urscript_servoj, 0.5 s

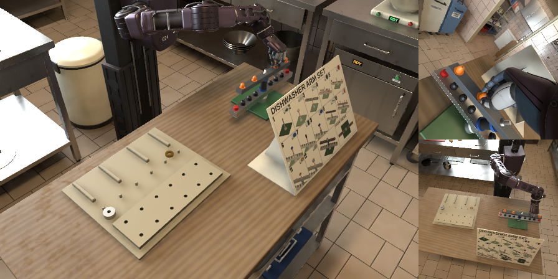R joints 107 -2 -109 83 68 -74 87, 548 114 147, 5 -11 -99, 100 4 5, 4, tips 13 30 104, 20 50 105, 5 45 105, -9 36 47, -18 35 43. Torso joints 674. Base. Camera 957 -1120 913, -36 64 -68, 86 51 1
servoj([1.8638, -0.0298, -1.9033, 1.4458, 1.1886, -1.2929, 1.5149])
rq_move(241)
set_thumb([0.013, 0.030, 0.104])
set_index([0.020, 0.050, 0.105])
set_middle([0.005, 0.045, 0.105])
set_ring([-0.009, 0.036, 0.047])
set_little([-0.018, 0.035, 0.043])
set_torso([0.674])
set_base([0.000, 0.000, 0.0000])

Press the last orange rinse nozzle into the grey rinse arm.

servoj([1.8549, -0.0270, -1.9049, 1.4480, 1.1833, -1.2895, 1.5195])
rq_move(255)
set_thumb([0.013, 0.047, 0.097])
set_index([0.018, 0.036, 0.099])
set_middle([0.005, 0.041, 0.103])
set_ring([-0.009, 0.036, 0.046])
set_base([0.000, 0.000, -0.0001])
